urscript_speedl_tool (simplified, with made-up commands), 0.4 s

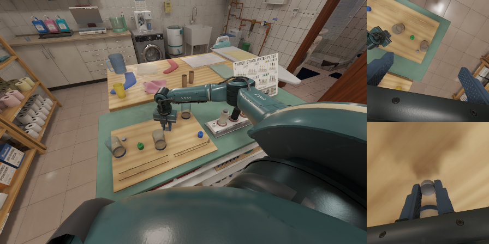R -90 514 452, -1 100 0, 99 1 -15, 23. L -242 -5 222, 0 100 0, -82 0 -57, 110. Base. Head -34 46. Camera 564, 0 72 70, 100 0 0

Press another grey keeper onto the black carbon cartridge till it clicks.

right: speedl(in_tool([0.097, 0.136, -0.120, 0.00, 0.00, -0.02]), a=5)
right: rq_move(228)
left: speedl(in_tool([0.000, 0.000, 0.000, 0.00, 0.00, 0.00]), a=5)
left: rq_move(0)
set_base([0.000, 0.000, 0.000])
set_head([0.00, 0.00])
